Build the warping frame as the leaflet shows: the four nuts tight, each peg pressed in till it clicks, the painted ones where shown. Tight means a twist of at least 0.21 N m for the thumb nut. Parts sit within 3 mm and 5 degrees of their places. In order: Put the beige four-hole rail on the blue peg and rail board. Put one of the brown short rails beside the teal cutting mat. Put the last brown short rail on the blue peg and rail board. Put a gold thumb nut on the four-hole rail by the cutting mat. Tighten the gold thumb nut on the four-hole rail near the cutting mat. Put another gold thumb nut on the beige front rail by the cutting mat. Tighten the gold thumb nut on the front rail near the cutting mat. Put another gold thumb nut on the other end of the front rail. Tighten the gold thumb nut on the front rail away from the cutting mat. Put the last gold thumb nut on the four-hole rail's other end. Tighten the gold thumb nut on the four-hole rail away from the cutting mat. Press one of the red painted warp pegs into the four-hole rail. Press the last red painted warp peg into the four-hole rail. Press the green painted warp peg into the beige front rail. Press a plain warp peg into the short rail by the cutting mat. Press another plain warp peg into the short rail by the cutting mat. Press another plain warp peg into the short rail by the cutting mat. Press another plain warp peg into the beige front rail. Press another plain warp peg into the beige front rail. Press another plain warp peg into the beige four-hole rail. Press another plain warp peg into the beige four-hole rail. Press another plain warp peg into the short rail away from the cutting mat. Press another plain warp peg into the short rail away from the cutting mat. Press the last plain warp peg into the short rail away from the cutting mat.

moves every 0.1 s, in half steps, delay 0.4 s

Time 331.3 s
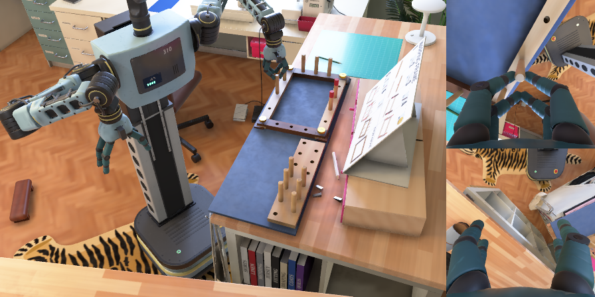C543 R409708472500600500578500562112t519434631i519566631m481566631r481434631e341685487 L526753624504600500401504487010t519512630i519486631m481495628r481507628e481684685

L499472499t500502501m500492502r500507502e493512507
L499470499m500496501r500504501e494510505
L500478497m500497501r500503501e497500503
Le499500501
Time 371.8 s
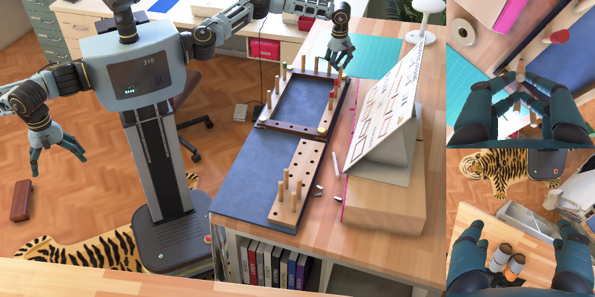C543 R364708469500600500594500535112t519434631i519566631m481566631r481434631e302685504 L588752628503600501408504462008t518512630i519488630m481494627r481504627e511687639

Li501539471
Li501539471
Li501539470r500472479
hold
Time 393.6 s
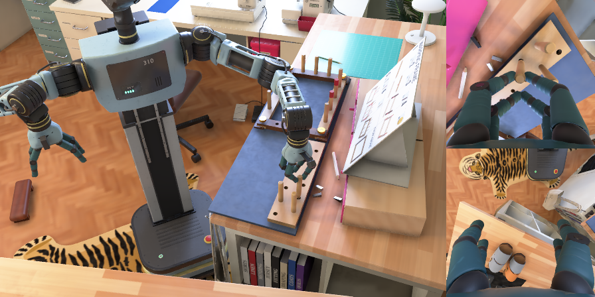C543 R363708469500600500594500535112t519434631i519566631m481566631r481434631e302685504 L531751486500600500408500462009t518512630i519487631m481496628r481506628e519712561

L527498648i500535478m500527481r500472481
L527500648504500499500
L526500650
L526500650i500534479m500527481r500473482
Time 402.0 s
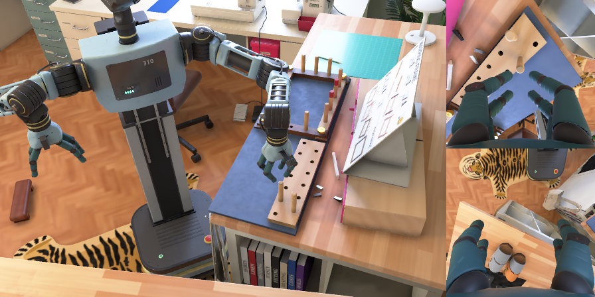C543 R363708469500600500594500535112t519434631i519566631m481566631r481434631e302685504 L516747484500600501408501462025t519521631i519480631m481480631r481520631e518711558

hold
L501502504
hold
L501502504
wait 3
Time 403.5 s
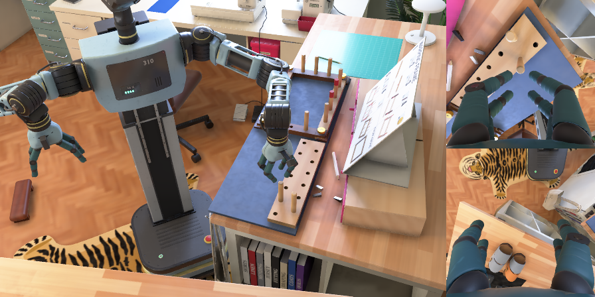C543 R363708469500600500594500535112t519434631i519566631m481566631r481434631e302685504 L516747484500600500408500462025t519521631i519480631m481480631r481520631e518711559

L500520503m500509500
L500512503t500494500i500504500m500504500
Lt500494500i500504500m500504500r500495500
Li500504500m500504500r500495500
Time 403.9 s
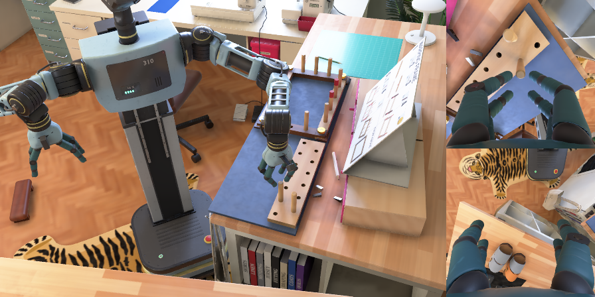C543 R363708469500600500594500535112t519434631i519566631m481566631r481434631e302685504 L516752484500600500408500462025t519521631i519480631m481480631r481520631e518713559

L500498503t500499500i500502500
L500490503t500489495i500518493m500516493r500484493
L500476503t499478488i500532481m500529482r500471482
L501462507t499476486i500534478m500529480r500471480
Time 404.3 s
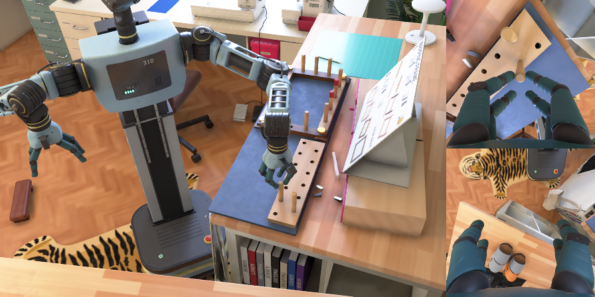C543 R363708469500600500594500535112t519434631i519566631m481566631r481434631e302685504 L516755484500600499408500462014t519514631i519484631m481485631r481515631e518714560

L508460541501500499500t500478489i500532481m500523485r500477485
L515466581t500480489i500531482m500522486r500478486
L522480616
L525488634501500499500t500480490
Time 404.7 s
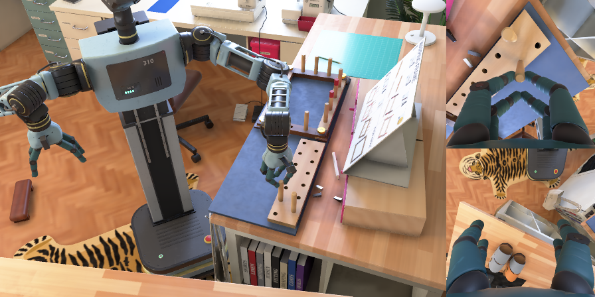C543 R363708469500600500594500535112t519434631i519566631m481566631r481434631e302685504 L516754484500600499408500462009t519511631i519486631m481495628r481506628e519714560

L527496643
L527500643
L526502641
L526502641503500500500
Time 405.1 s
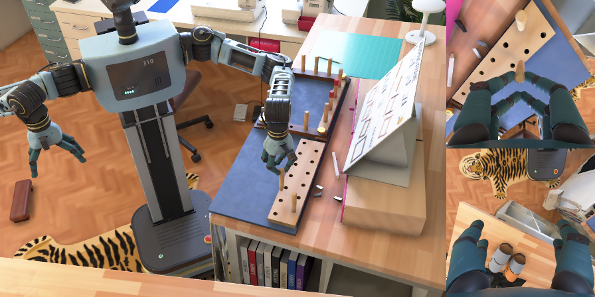C543 R363708469500600500594500535112t519434631i519566631m481566631r481434631e302685504 L518748493501600499408501462009t518511630i519486631m481495628r481505628e523712569

L526502644504500499500
L526500644
L525500643
L525502643503498500500
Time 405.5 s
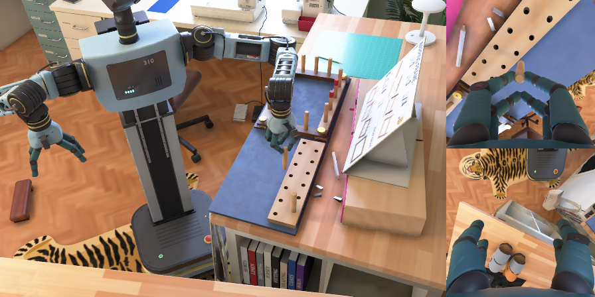C543 R363708469500600500594500535112t519434631i519566631m481566631r481434631e302685504 L523747515502600499408501462009t518511630i519486631m481495628r481505628e528708591

L525502643
L525502640501500499500e418426612
L522500628501500499500
L519500610
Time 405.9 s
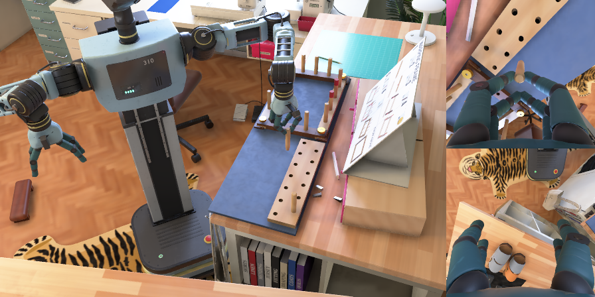C543 R363708469500600500594500535112t519434631i519566631m481566631r481434631e302685504 L527747538503600500408503462009t518511630i519486631m481495628r481505628e526695615

L513502586
L509502560
L505502536
hold
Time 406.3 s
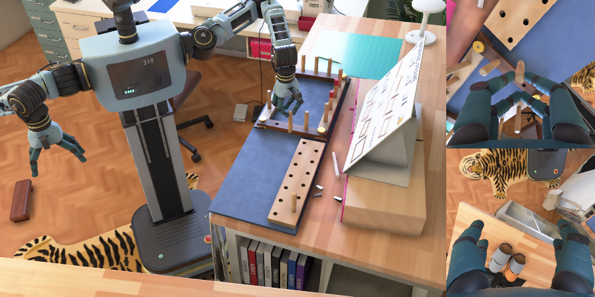C543 R363708469500600500594500535112t519434631i519566631m481566631r481434631e302685504 L531747560504600500408504462009t518511630i519486631m481495628r481505628e513682634

hold
hold
hold
hold
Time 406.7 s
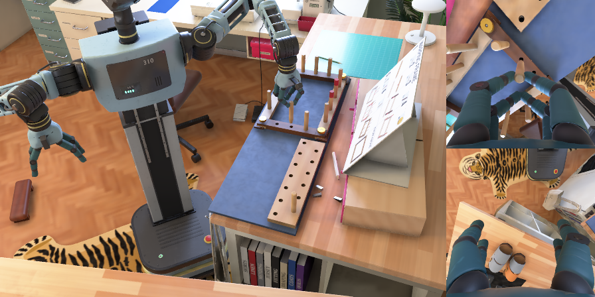C543 R363708469500600500594500535112t519434631i519566631m481566631r481434631e302685504 L533747571504600501408504462009t518511630i519486631m481495628r481505628e505678641

Lt500481491i499531482m500521487r500479487
Li499531482
Li499531482
Li499531482
Li499531482
Lt500482491i499530482
Li498530482
Li498530482m500520488
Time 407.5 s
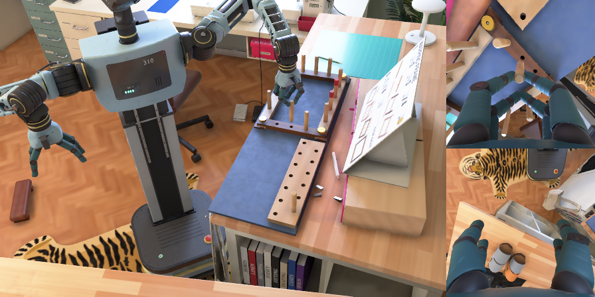C543 R363708469500600500594500535112t519434631i519566631m481566631r481434631e302685504 L533747572504600501408504462008t518511630i519486631m481495628r481505628e505678641

Li498531482
Li498531482
Li498531482
L499502501t501482492i498531482
Li498530482
Li498530482r500480488
Lt500483492i498530483
Lt499484493i498528484m500519489r500481489
Li498527485m500518490r500482490
Lt500485493i498527485m500517490r500483490
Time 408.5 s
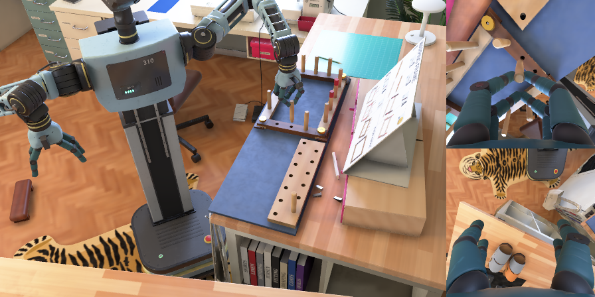C543 R363708469500600500594500535112t519434631i519566631m481566631r481434631e302685504 L533747572504600501408504462008t519510630i519486631m481495628r481505628e505678641

L499502501i498526486m500516491r500484491
Lt500486493i498525486m500515491
Lt500486494i498525487m500515492r500485492
Li498525487
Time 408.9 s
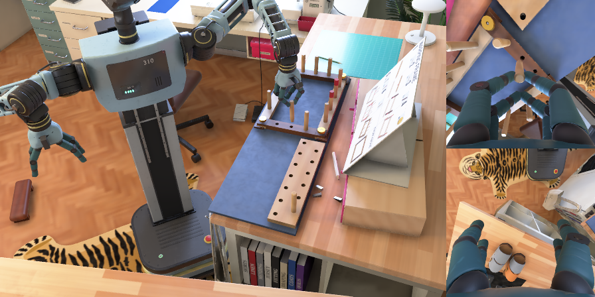C543 R363708469500600500594500535112t519434631i519566631m481566631r481434631e302685504 L533747572504600501408504462008t519511631i519486631m481495628r481506628e505678641

Li498526486m500516491r500484491
Li498526486
Li498525486m500515491
Li498525487m500515492r500485492
L497504500i498524487
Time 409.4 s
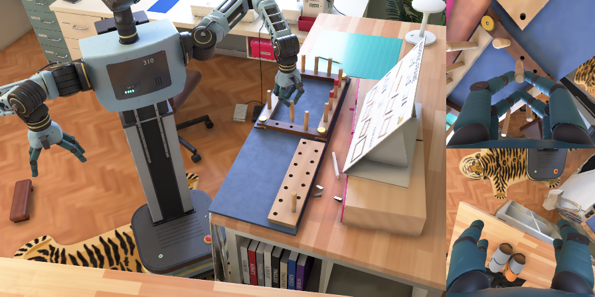C543 R363708469500600500594500535112t519434631i519566631m481566631r481434631e302685504 L533747572504600501408504462008t519511630i519486631m481495628r481506628e505678641

L496506496i498524487
L493510493t500487494i498524487
L492510491i498524487m500514492
L492512491i498524487
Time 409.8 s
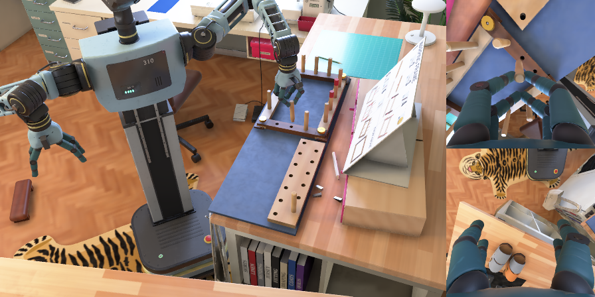C543 R363708469500600500594500535112t519434631i519566631m481566631r481434631e302685504 L533747572504600501408504462008t519511630i519487630m481495628r481506628e505678641

L493512493t499486494i498524487m500515491
L494514497i498525487r500484491
L497514500i498525487
L499514501t500486494i498524487
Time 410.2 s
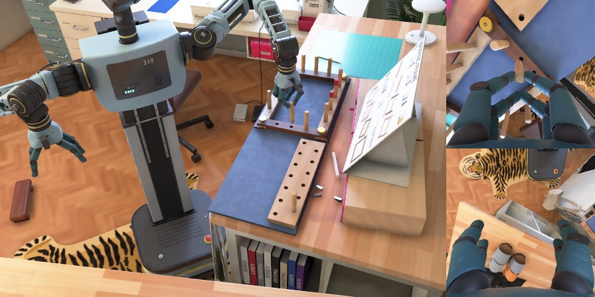C543 R363708469500600500594500535112t519434631i519566631m481566631r481434631e302685504 L533748571504600501408504462008t519511630i519487630m481495628r481506628e506678641

L500514503i498524487
L500514503i498524487
L500516503i498524487
L500516500i498524487m500515492r500485492
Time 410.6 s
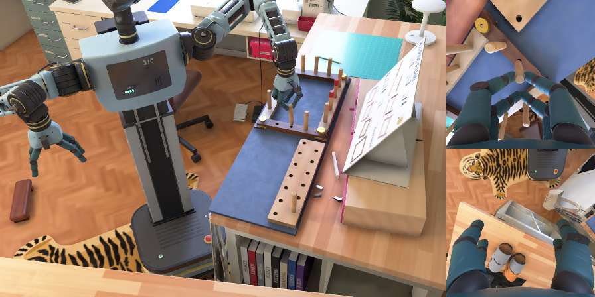C543 R363708469500600500594500535112t519434631i519566631m481566631r481434631e302685504 L532750570504600501408504462007t519511630i519487630m481495628r481506628e507678640

Li498523488
Li498523488
L500502503i498522489
Li498522489
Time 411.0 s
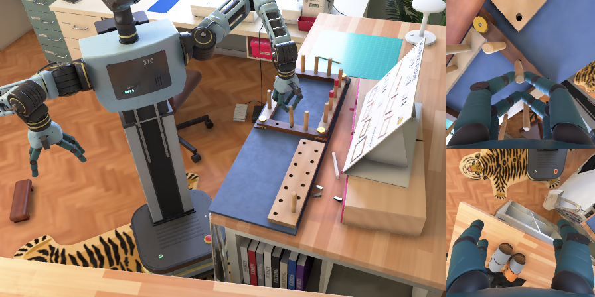C543 R363708469500600500594500535112t519434631i519566631m481566631r481434631e302685504 L532752570504600501408504462007t519511630i519488630m481495628r481506628e507678639

Li498522489
Li498522489
Li498522489
Li498522489
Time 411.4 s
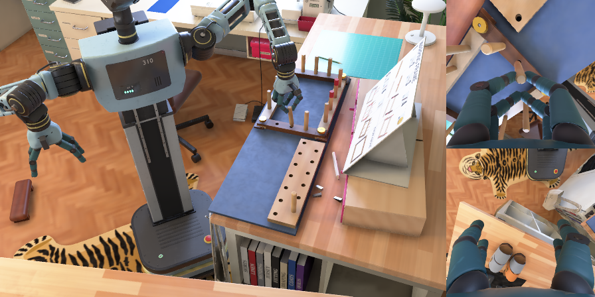C543 R363708469500600500594500535112t519434631i519566631m481566631r481434631e302685504 L532752569504600501408504462008t519512631i519488629m481495628r481506628e507678639

Li498522489m500514492
L500498500t500485493i498521489r500486492
L500490503i498521490m500514493
L497482508i498521490
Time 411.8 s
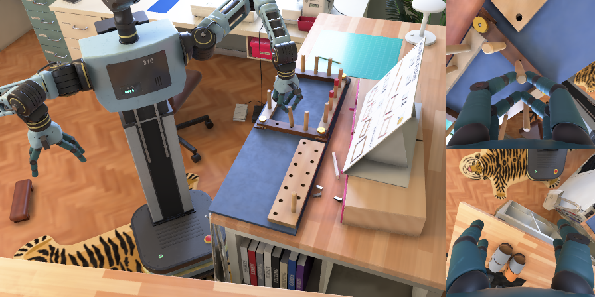C543 R363708469500600500594500535112t519434631i519566631m481566631r481434631e302685504 L532752570504600501408504462009t519512631i519488630m481495628r481506628e507678639

L495480513i498521489
L494486511i498521489
Li498521489
Li498521489
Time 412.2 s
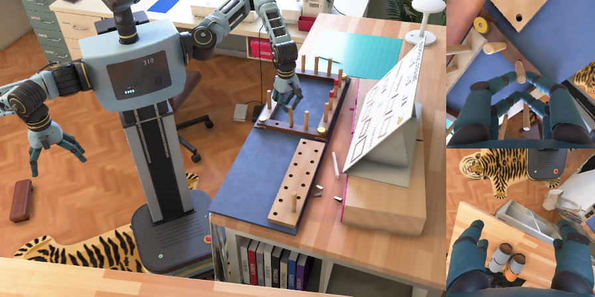C543 R364708469500600500594500535112t519434631i519566631m481566631r481434631e302685504 L532751570504600501408504462009t519512631i519488630m481495628r481506628e507678639

Li498521489
Li498521489m500514492
Lt500485493i498521489
Li498521489
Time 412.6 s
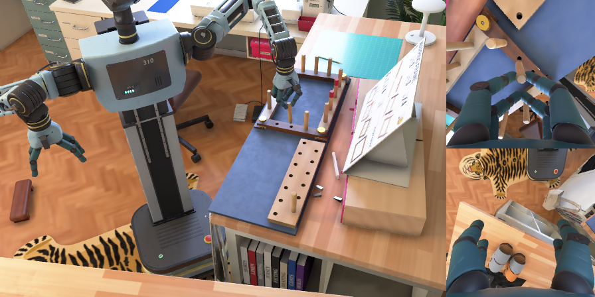C543 R363708469500600500594500535112t519434631i519566631m481566631r481434631e302685504 L531748571504600501408504462008t519512631i519487630m481495628r481506628e505677641

Li498522489r500485492
Lt500484493i498522489m500515492
Li498522489
Li498522489
Lt500485493i498522489
Li498521489m500514492
Li498521489r500486492
Li498521489
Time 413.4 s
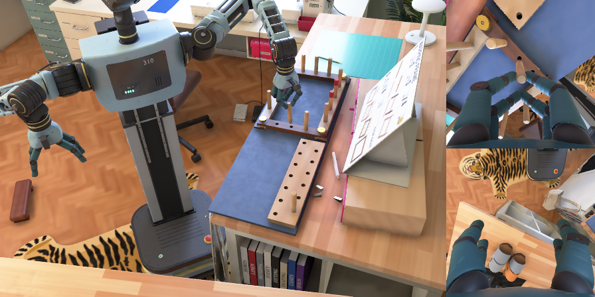C543 R363708469500600500594500535112t519434631i519566631m481566631r481434631e302685504 L531748571504600501408504462008t519511631i519488630m481495628r481506628e505677641

Li498521489
Li498522489r500485492
Li498522489m500515492
Lt500485493i498522489
Li498521489
Li498521490
Li498521490
Li498521490
Li498521490
Li498521490
L500504497i498521490
L503506494i498520490
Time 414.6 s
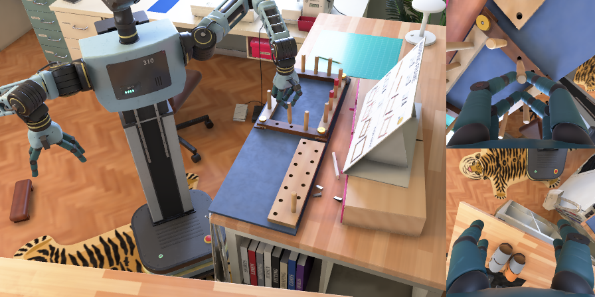C543 R363708469500600500594500535112t519434631i519566631m481566631r481434631e302685504 L531748571504600501408504462007t519511631i519488630m481495628r481506628e505677641

L503508492i498520490m500514492
L505512493i498520490
L503514497i498520490r500486492
L501514501i498520490
L500514503i498520490
L499514501i498520490
